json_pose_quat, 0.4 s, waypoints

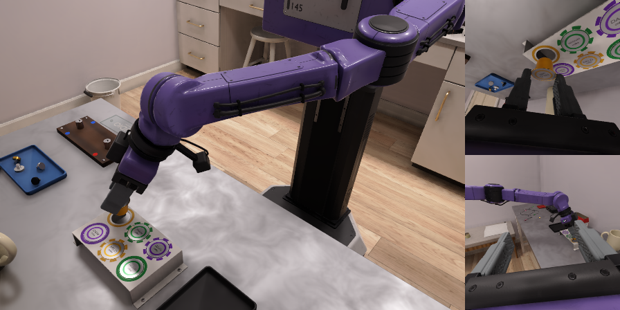R 422 -258 327, 37 92 -7, 92 -36 15, 94. L 727 10 85, 34 -41 -85, 77 64 0, 36. Camera 937 440 510, -61 -52 -60, -67 75 3
{"right": {"position": [0.422, -0.258, 0.327], "rotation": [0.337, -0.573, -0.454, -0.593], "gripper": 0.094}, "left": {"position": [0.727, 0.010, 0.085], "rotation": [0.251, 0.406, 0.871, -0.117], "gripper": 0.036}}

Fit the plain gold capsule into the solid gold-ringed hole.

{"right": {"position": [0.422, -0.257, 0.327]}, "left": {"position": [0.729, 0.008, 0.055], "rotation": [0.253, 0.395, 0.876, -0.113], "gripper": 0.030}}
